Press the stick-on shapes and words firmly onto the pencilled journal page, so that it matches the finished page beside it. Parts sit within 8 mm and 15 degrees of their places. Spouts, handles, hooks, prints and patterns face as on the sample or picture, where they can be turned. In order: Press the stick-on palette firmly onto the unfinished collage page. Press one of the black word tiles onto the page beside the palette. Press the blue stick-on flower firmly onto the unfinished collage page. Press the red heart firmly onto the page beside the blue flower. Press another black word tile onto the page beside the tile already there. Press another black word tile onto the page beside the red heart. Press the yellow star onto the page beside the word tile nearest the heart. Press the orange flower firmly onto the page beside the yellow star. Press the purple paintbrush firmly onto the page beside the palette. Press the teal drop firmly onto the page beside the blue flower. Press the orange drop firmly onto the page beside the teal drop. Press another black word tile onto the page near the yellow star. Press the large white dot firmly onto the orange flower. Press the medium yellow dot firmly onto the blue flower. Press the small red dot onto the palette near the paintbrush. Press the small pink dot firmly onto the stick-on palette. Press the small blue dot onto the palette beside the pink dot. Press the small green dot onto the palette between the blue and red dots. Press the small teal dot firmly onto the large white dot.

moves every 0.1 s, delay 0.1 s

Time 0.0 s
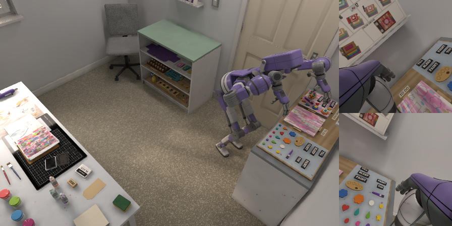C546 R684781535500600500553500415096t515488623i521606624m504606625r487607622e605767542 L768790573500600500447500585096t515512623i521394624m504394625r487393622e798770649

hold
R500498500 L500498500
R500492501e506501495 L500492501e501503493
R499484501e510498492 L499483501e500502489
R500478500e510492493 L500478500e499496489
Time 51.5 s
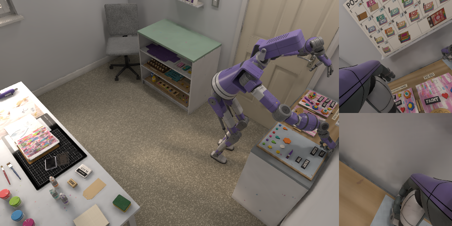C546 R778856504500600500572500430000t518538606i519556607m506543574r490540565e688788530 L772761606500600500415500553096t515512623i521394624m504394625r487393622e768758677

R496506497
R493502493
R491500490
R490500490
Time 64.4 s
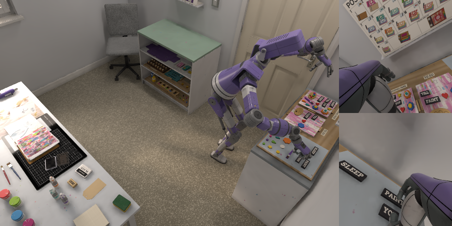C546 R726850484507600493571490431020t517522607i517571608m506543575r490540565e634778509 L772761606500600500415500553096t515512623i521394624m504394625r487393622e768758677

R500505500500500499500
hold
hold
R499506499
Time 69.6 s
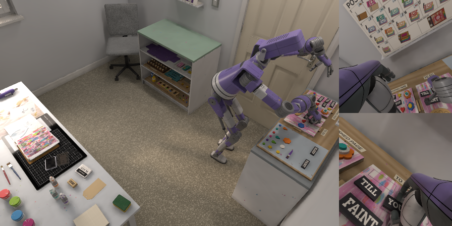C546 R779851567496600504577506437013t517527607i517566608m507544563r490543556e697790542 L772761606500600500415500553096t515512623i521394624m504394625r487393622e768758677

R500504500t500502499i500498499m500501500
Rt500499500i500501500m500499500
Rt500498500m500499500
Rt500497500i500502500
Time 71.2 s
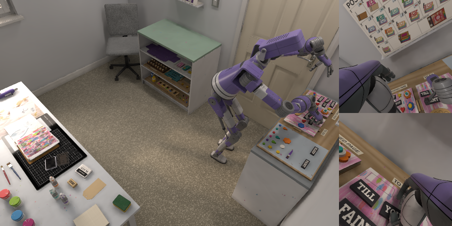C546 R781851566500600500577500436020t517523607i517571608m507543574r490541565e698791543 L772761606500600500415500553096t515512623i521394624m504394625r487393622e768758677

R499505500
hold
hold
R499497499
R496489497500498500500t501502501i500497500r500499501
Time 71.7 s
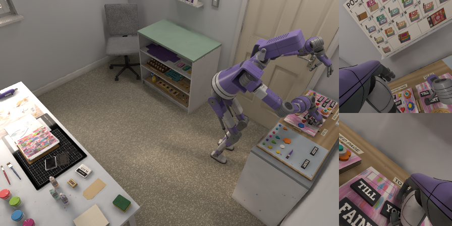C546 R781852566500600500577500436019t516524606i517571608m507543574r490541565e697791543 L771761606500600500415500553096t515512623i521394624m504394625r487393622e768758677

R485482491500494500500t501501500i500498499
R472481484500491500500t500504499i500496499m500500499r500500499e475488465
R461486477500490500500t500501500i500498500m500500501r501500500e464488458
R454493473500489500500i500499500e455491458
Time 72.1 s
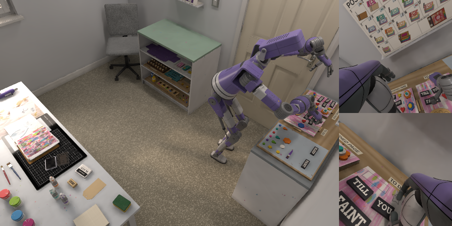C546 R771844560501600500583499445014t517526606i517567607m507543574r490540565e688787530 L772761606500600500415500553096t515512623i521394624m504394625r487393622e768758677

R451498472500489501500t500503499i500496499m500500499r500500499e449494461
R451499472500489501500t500499500i500499500m499500500r499500500e447492466
R452500473500489501500t500502499i500497499m500500499r500500499e445491471
R452500472501489500500t500500501i500501501m500500501r500500501e442488475
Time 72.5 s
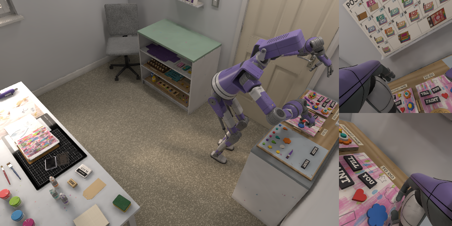C546 R751843548500600499591499459013t517527606i518565607m506543574r490540565e666784515 L772761606500600500415500553096t515512623i521394624m504394625r487393622e768758677

R451501472501489501500
R451501472500489501500
R452501472500489500500
R452501472500489500500
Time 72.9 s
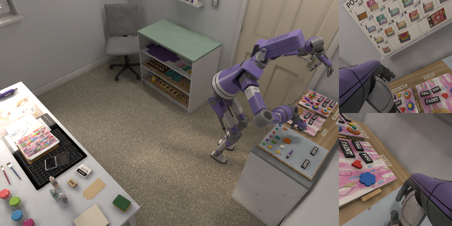C546 R733844538500600500596500472013t517527607i518566608m506543574r490540566e641778509 L772761606500600500415500553096t515512623i521394624m504394625r487393622e768758677

R452500472500489500500
R452500472501489501500
R453500473501489501500
R453500472500489500500
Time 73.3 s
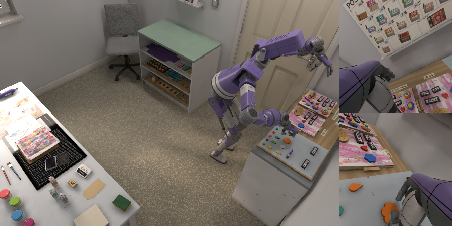C546 R710844525500600500600500490013t517527607i518566608m506543574r490540566e617770510 L772761606500600500415500553096t515512623i521394624m504394625r487393622e768758677

R452501471500489500500
R454503473500489500500
R457508475500489501500
R464514480500489501500
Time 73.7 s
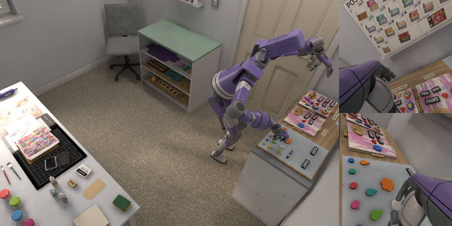C546 R691845513500600500600500506013t517527607i518566608m506543574r490540566e601764516 L772761606500600500415500553096t515512623i521394624m504394625r487393622e768758677

R477518487500490500500
R490518494500492500500
R498511499
hold
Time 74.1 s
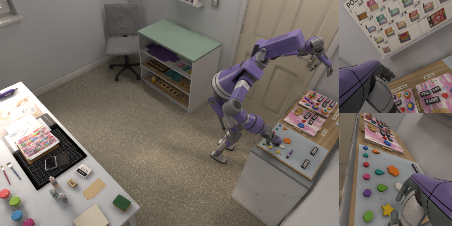C546 R685851509500600500599500516013t517527607i518566608m506543574r490540566e600764517 L772761606500600500415500553096t515512623i521394624m504394625r487393622e768758677

hold
hold
hold
R501507500500499500500
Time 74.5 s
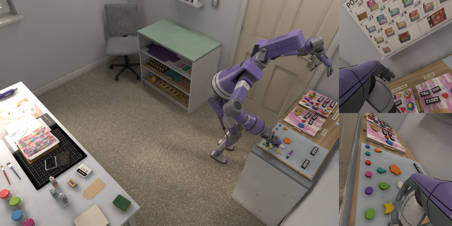C546 R685852510500600500599500516013t517527607i518566608m506543574r490540566e600764517 L772761606500600500415500553096t515512623i521394624m504394625r487393622e768758677

R501514499
R500515499
R500511499
R500508501
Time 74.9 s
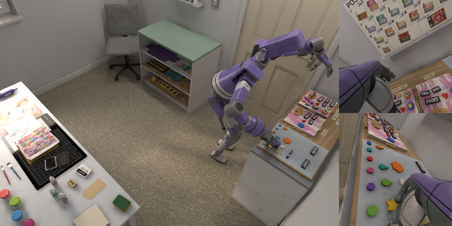C546 R685857509500600500599500517013t517527607i518566608m506543574r490540566e603766516 L772761606500600500415500553096t515512623i521394624m504394625r487393622e768758677

R500505500
hold
R499502500
Rt500503500i500498501
Rt500505500i500496501
Ri500495500
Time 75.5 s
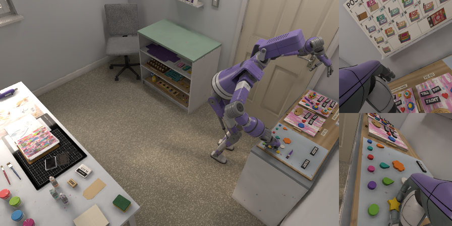C546 R685858509500600500599500517010t517529606i518564608m506543574r490540566e603766515 L772761606500600500415500553096t515512623i521394624m504394625r487393622e768758677

Rt500502500i500495500
Rt500498500i500495501
Rt500500499i500499499
R499502500t501503498i501497498m500500497r500500497
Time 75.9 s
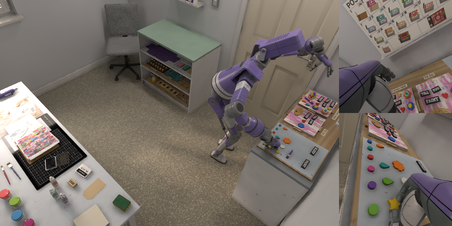C546 R685858509501600500599499517008t517529607i518561608m506543574r490540566e603766515 L772761606500600500415500553096t515512623i521394624m504394625r487393622e768758677

Rt501506498
Rt501504499m500500497r500500497
Rt500505498i500495498m500500497r500500497
R499499500m500500497r500500497
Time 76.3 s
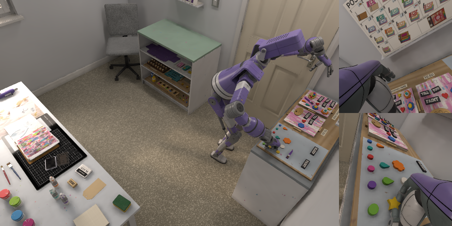C546 R685858509500600500599500517007t518531606i518562607m506543571r490540563e603766515 L772761606500600500415500553096t515512623i521394624m504394625r487393622e768758677

R499492500m500500497r500500497
R502483501
R510473504500499500500t500504498i501494498m500500497r500501497
R520469509500498500500
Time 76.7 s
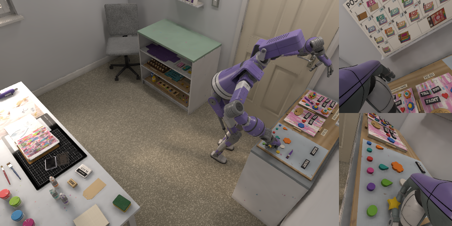C546 R685853510500600500598500517006t518531606i518562607m506543568r490540559e602764516 L772761606500600500415500553096t515512623i521394624m504394625r487393622e768758677

R534474515500498500500m500500497r500501498
R545484520500498500500
R551493522500497500500m500501498r500501499e539511484
R550498522e545509485
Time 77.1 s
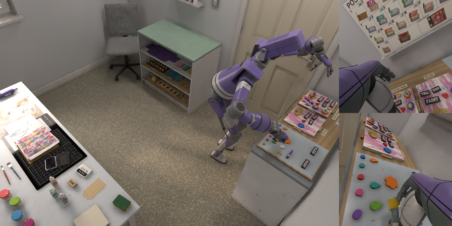C546 R703844518500600500598500521006t518531606i518562608m506544564r490542557e612768512 L772761606500600500415500553096t515512623i521394624m504394625r487393622e768758677

R550499522500498500500
R551501524500498500500
R551500523500498500500
R551500523500498499500
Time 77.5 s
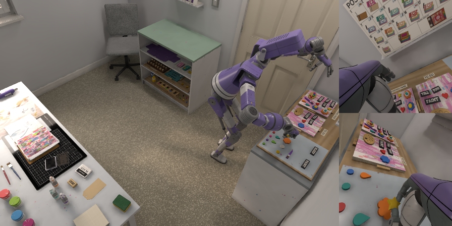C546 R725844527499600500597501524007t518531606i518562608m506545563r490542556e633772508 L772761606500600500415500553096t515512623i521394624m504394625r487393622e768758677

R550500522500498499500e551507501
R550500523500498500500
R551499523499498500500
R550500522499498499500
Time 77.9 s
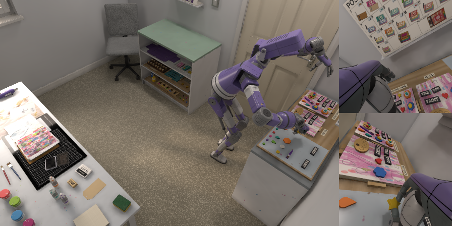C546 R746844537499600500596501527007t518531606i518562608m506545563r490542556e655775510 L772761606500600500415500553096t515512623i521394624m504394625r487393622e768758677

R549500522500498499500
R549500523500498500500
R550500522500497499500e549503524
R550502522e548504528
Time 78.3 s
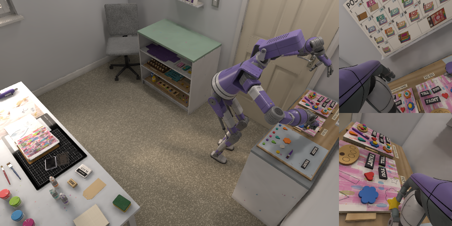C546 R765844546499600500595501530007t518531606i518562608m506545563r490542556e676778518 L772761606500600500415500553096t515512623i521394624m504394625r487393622e768758677

R547505521499498499500e544506531
R539509518499498500500e537509531
R527512511e525509525
R512515505500499499500e511510514
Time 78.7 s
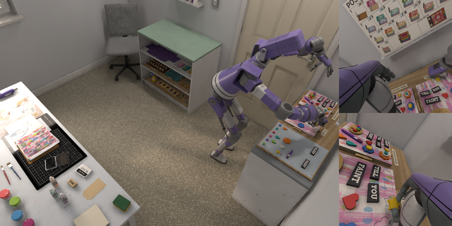C546 R784847554499600500594501533007t518531606i518562608m506545563r490542556e692781531 L772761606500600500415500553096t515512623i521394624m504394625r487393622e768758677

R504510501
hold
hold
hold
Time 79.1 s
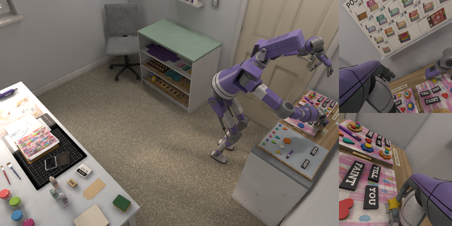C546 R785850555500600500594500534007t518531606i518562608m506545563r490542556e692783532 L772761606500600500415500553096t515512623i521394624m504394625r487393622e768758677

R500505499500498500500
R500509498500497500500
R500510499
R500507500500499500500t500503499i501495498r500501499
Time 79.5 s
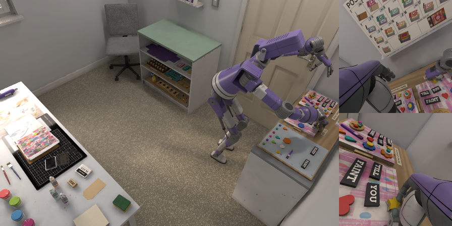C546 R785853554500600500593500536007t518531606i518562608m506545563r490542556e693785533 L772761606500600500415500553096t515512623i521394624m504394625r487393622e768758677

Rt500501499i500498499r500501500
R500501500t500499500i500501500r500499500
Rt500498500i500502500r500499501
Rt500497500i500502500
Rt500497500i500503500
